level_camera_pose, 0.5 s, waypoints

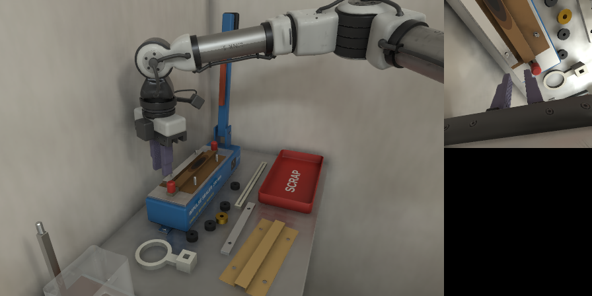R -128 304 549, -4 100 2, 72 4 -69, 22. Base. Camera 428, 0 43 90, 100 0 0
R468576387496600502572504431022 B500500500

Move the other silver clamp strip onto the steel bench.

R466579388494600503571507430022
